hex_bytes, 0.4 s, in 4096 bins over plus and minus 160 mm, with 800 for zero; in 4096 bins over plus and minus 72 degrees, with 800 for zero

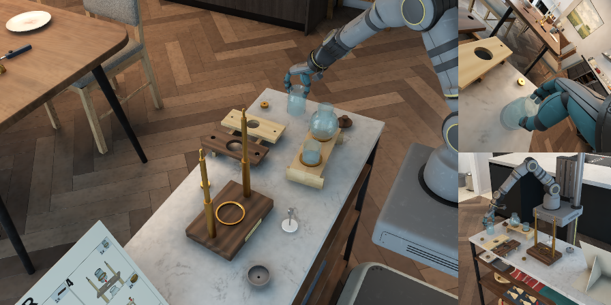R 163 767 1064, 0 100 0, -77 0 64, 39, tips 13 13 104, 18 64 105, 3 64 105. Base. Camera 843, -4 69 73, 100 5 0

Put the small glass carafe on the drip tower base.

8297F8697800800800B718038127FF7F57DD7FC7FF7D4806800800800
